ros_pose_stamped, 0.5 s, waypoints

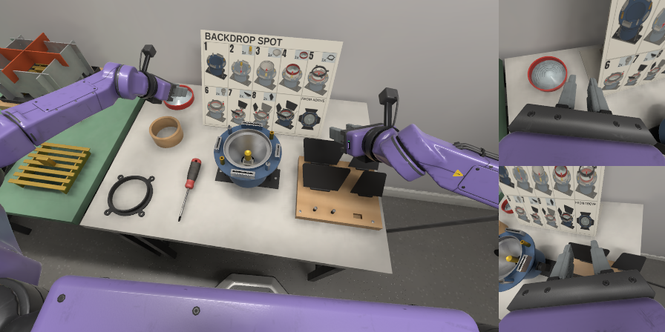R 507 -194 964, 73 24 -64, 30 -95 -1, 34. L 697 277 897, 66 -35 -67, -47 -88 1, 24. Base. Head 4 59. Camera 118 6 1416, 51 4 -86, 8 -100 0
right_pose: {position: {x: 0.5065, y: -0.1939, z: 0.9638}, orientation: {x: -0.896, y: -0.138, z: -0.416, w: 0.067}}
right_gripper: {position: 0.0342}
left_pose: {position: {x: 0.6966, y: 0.2769, z: 0.8969}, orientation: {x: 0.887, y: -0.219, z: 0.395, w: 0.101}}
left_gripper: {position: 0.0241}
base: {forward: 0.0000, left: 0.0000, turn_left: 0.000}
head: {pan: 0.078, tilt: 1.029}

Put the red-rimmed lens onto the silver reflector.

right_pose: {position: {x: 0.5066, y: -0.1939, z: 0.9638}, orientation: {x: -0.896, y: -0.138, z: -0.416, w: 0.068}}
left_pose: {position: {x: 0.7680, y: 0.2844, z: 0.8195}, orientation: {x: 0.896, y: -0.143, z: 0.416, w: 0.065}}
